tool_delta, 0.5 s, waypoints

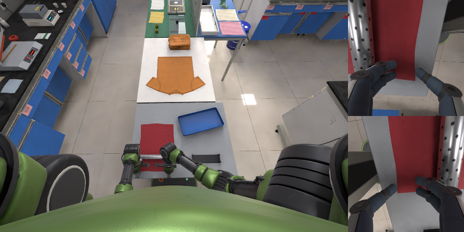R -30 989 103, 1 100 0, 1 0 100, 34, tips 0 -25 145, 12 26 146, -12 26 146. L -232 987 103, 0 100 0, -1 0 -100, 34, tips 0 26 146, 12 -25 146, -12 -25 146. Base. Head 0 63. Camera 1816, 0 89 45, 100 0 0

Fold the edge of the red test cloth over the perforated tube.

R500502517500500500501t500499500i500499500m500499500 L500500518500500500501t500500500i500500501m500500501 B500500500 E499500
